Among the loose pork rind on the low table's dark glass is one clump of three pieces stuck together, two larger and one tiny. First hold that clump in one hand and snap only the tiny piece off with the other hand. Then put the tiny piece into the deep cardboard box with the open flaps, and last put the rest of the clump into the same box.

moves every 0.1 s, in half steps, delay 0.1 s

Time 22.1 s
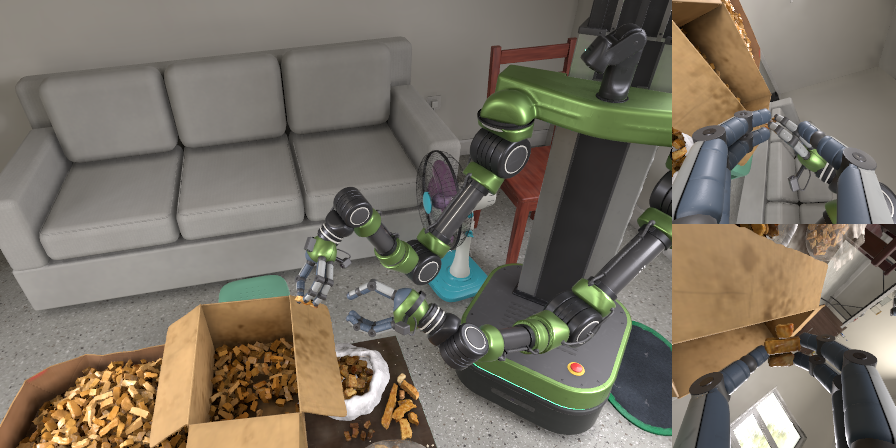C537 R472706453469550419562446443028t500475645i512524647m488516646e546735514 L500692432403512523499408540029t500524645i512478646m488478646e628726450

R453498500471528478500 L499498501
R458498496471528478500 L499498501
R462496497472530479500 L499500501500498500500
R465496494474530478500 L497500503
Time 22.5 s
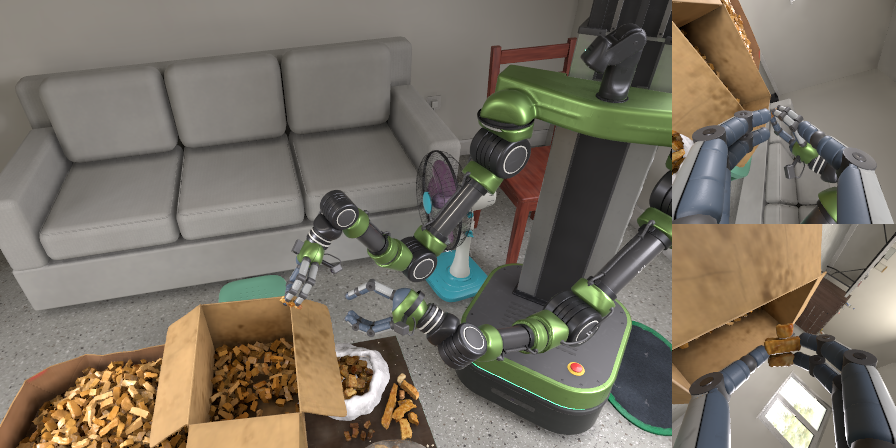C537 R464706452462542417546431444028t500475645i512524647m488516646e544734516 L499692432403511523499408540029t500524645i512478646m488478646e627726450

R468496495474528478500 L497500503503498500500
R471496492473528476500 L497498503503498500500
R476494489474528475500 L497498503
R481492488474530475500 L497498503500496500500
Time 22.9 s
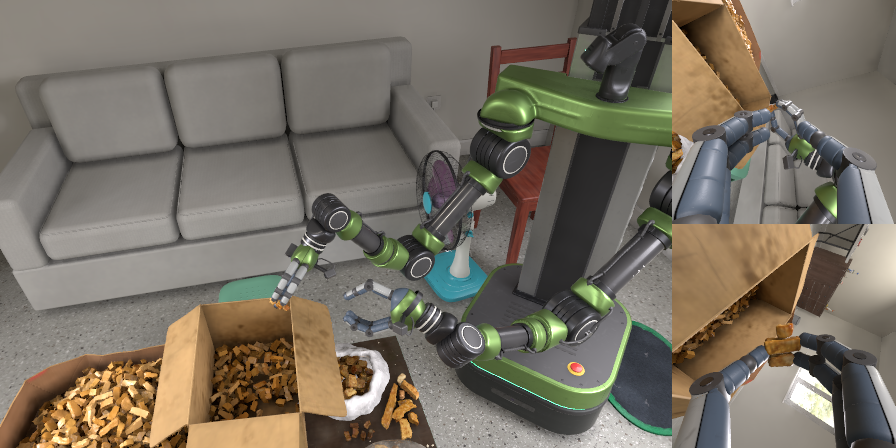C537 R457705451452533419523416452028t500475645i512524647m488516646e542733516 L498693432403511522498408539029t500524645i512478646m488478646e627726451

R485490487477530475500 L497500503
R486492485477528475500 L497500503
R488492484475528474500 L497500503501498501500
R491490484475530474500 L497498503501498501500
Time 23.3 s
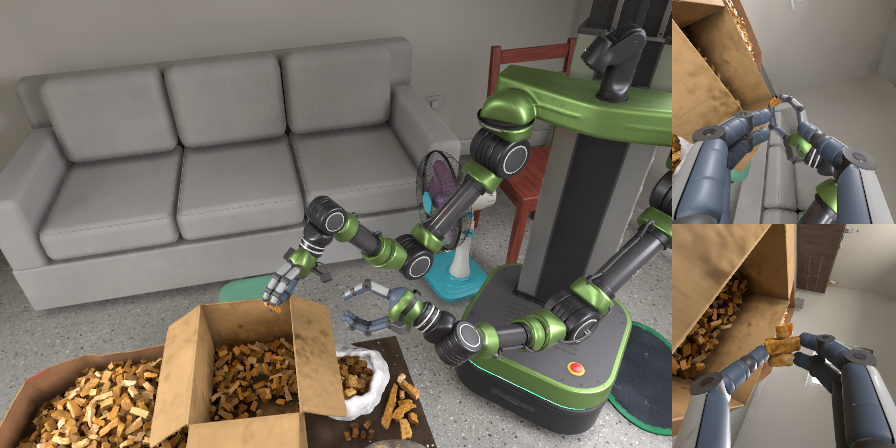C537 R453704449443530424501407462028t500475645i512524647m488516646e541730514 L497693432403511520497408539029t500524645i512478646m488478646e627726451

R495490483477530472500 L497498503501496501500
R499488484478528474500 L497500503
R500492489485520481500
hold
